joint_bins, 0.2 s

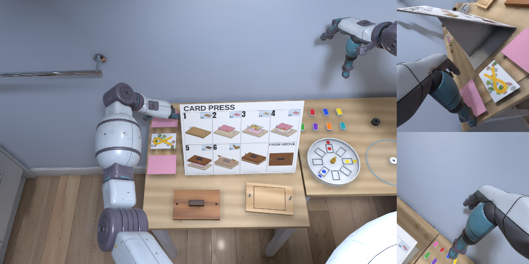R joints 52 47 -17 113 48 -89 28, 702 -329 1216, 13 7 -99, 99 5 14, 119, tips 21 -14 152, 30 130 154, 6 130 155. L joints 56 24 -27 57 76 -82 -103, 825 234 876, 33 -9 -94, 22 98 -1, 85, tips 21 14 152, 22 -129 153, 9 -54 93. Torso joints 554. Base. Camera 86 199 1991, 50 -7 -87, -21 -98 -4

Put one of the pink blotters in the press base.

128 128 128 128 128 128 128 255 128 128 128 128 128 128 128 128 128 128 125 127 118 126 133 119 182 128 128 128 128 128 128 128 128 128 128 128 128 128
